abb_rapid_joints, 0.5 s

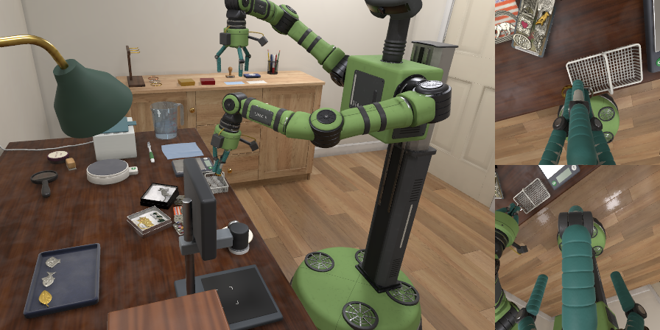R joints 133 38 -115 79 -58 100 -144, 496 -239 355, 0 0 -100, 0 -100 0, 102. L joints 74 -6 -67 50 55 -86 62, 606 -58 84, 22 -7 -97, 19 -97 12, 4. Torso joints 646. Camera 875 971 612, -31 -85 -43, -95 32 4
T_ROB_R: MoveAbsJ [133.3,38.1,-114.9,78.8,-58.4,100.4,-143.8], vmax, fine, tool0;
T_ROB_R: g_MoveTo 101.9;
T_ROB_L: MoveAbsJ [74.1,-5.6,-67.0,50.2,54.7,-86.2,62.2], vmax, fine, tool0;
T_ROB_L: g_MoveTo 4.5;
Set_torso [645.6];

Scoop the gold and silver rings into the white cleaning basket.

T_ROB_R: MoveAbsJ [133.3,38.0,-114.9,78.7,-58.4,100.4,-143.8], vmax, fine, tool0;
T_ROB_R: g_MoveTo 102.0;
T_ROB_L: MoveAbsJ [73.7,-8.6,-68.0,47.7,53.7,-83.5,62.1], vmax, fine, tool0;
T_ROB_L: g_MoveTo 0.1;
